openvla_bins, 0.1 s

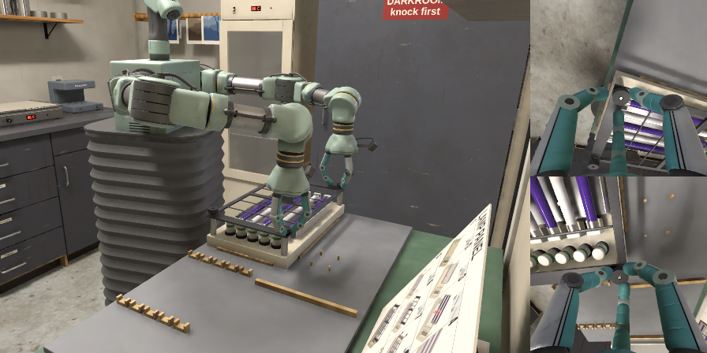R 43 116 941, -7 95 31, 38 32 -87, 21, tips 0 -18 146, 21 4 146, -7 14 144. L 227 15 1256, -2 96 29, 32 28 -90, 35, tips 0 26 147, 22 -12 147, -22 -13 147. Base. Camera 1359, 2 -95 -30

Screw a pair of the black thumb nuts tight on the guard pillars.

128 127 128 128 128 128 42 128 127 128 129 129 128 127 128 128 120 123 131 129 95 117 64 128 128 128 128 128 128 128 128 128 128 128 128
